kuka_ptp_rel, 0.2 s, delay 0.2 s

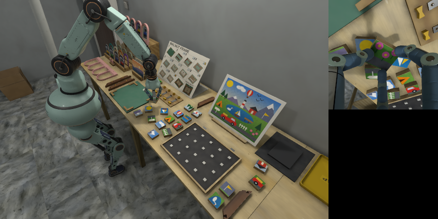R joints 37 33 107 7 34 12, 376 -293 98, 1 0 -100, 59 -81 1, 43, tips 0 -26 145, 28 14 146, -28 14 146. Torso joints 295. Base. Camera -12 -1075 805, 37 63 -69, 84 -53 -4

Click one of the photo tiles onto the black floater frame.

PTP_REL {A1 0.22, A2 -0.08, A3 0.13, A4 0.21, A5 -0.05, A6 -0.39}
GRIP(28.2)
SET_base({forward -12.0, left -11.5, turn_left 0.00})
